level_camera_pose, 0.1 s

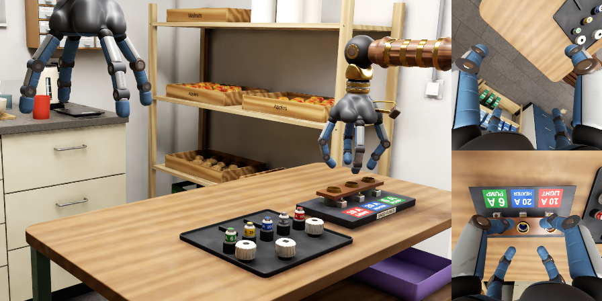R 337 307 1356, 0 100 0, -100 0 4, 78, tips 0 -48 179, 50 0 179, 0 49 179, -51 0 179. L -229 113 920, 0 100 0, 76 0 65, 195, tips 0 110 179, 110 0 179, 0 -110 179, -110 0 179. Base. Camera 1283, 1 21 98, 100 -3 0
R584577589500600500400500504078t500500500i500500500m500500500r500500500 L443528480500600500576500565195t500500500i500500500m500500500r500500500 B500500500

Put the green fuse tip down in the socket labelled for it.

R578575583500600500400500505057t500509500i488500500m500488500r513500500
